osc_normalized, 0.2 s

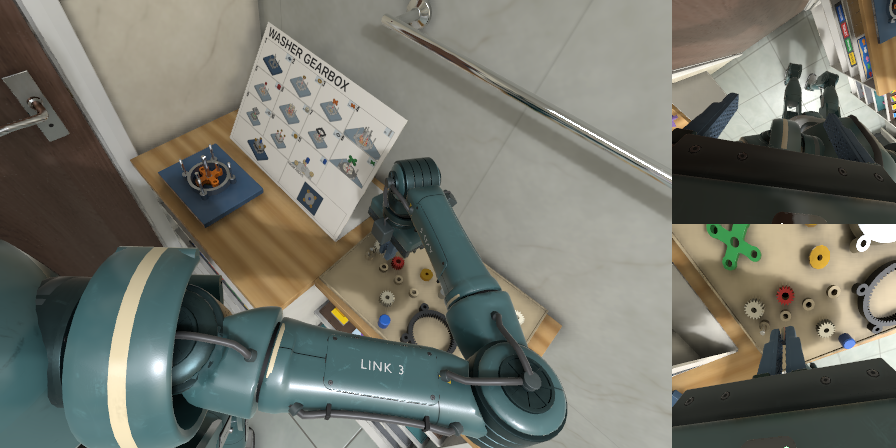R 300 -499 81, 0 -1 -100, -86 -51 0, 6. L 240 243 453, 0 0 -100, 0 -100 0, 110. Base. Camera -56 -344 679, 57 -7 -82, -2 -100 8

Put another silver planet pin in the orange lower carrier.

[0.055, 0.172, 0.109, 0.001, 0.010, -0.087, 1.00, 0.000, 0.000, 0.000, 0.000, 0.000, 0.000, -1.00, 0.000, 0.000, 0.000]
